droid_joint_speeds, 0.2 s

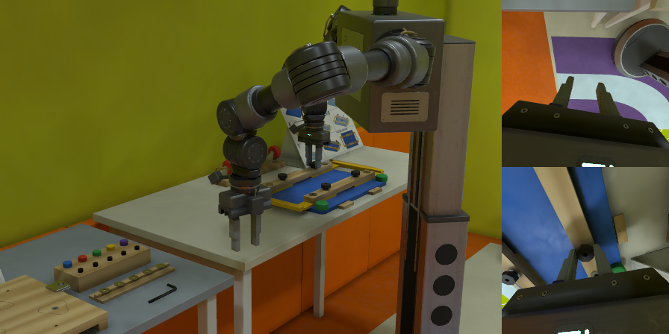R joints 66 105 -127 124 -33 -23 58, 113 -546 58, 0 0 -100, 59 -80 0, 30. L joints 97 50 -122 113 -64 -6 -88, 449 360 143, 0 1 -100, -85 -53 -1, 43. Torso joints 851. Base. Camera 602 1794 727, -11 -96 -28, -99 12 0

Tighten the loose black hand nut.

[0.05, 0.03, -0.06, -0.01, 0.04, 0.00, 2.04, 0.81, 0.00, 0.00, 0.00, 0.01, 0.00, 0.00, 0.01, 0.61, 0.000, 0.000, 0.000, 0.00]
